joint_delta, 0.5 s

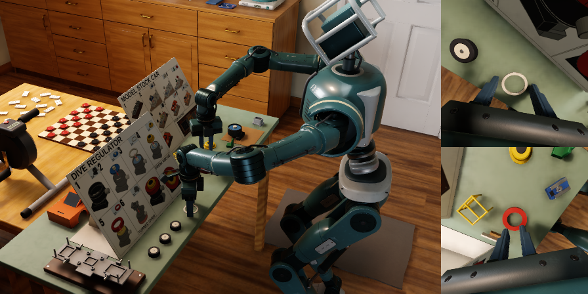R joints 93 -1 -102 69 -83 80 -51, 487 61 90, 0 0 -100, -87 -50 0, 21. L joints 92 55 -114 95 -91 68 -125, 468 305 14, -1 0 -100, 26 -97 0, 62. Torso joints 343. Base. Camera 32 1527 1090, 22 -81 -54, -96 -27 1

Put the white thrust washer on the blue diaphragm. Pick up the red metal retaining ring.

R488499492499490486502543 B500500500
